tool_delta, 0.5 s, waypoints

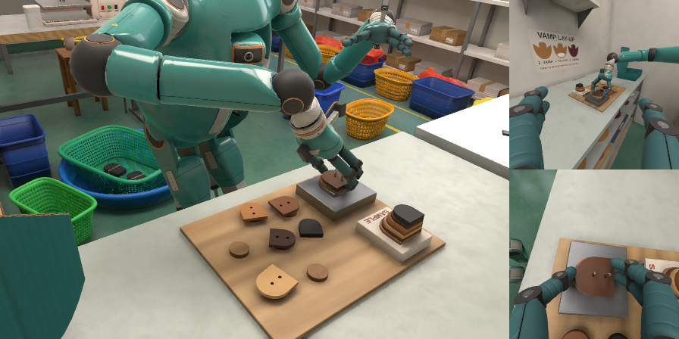R 183 419 680, 48 82 31, 68 -12 -73, 50, tips 0 -34 145, 12 31 146, -12 36 147. L 316 249 1018, -29 7 -95, -95 4 29, 126, tips 0 75 145, 12 -74 147, -12 -74 147. Base. Camera 482, 3 52 85, 100 -5 0

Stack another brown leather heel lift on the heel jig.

R498500502500500500510t500494500i500507500m500503500 L500500500 B500500500
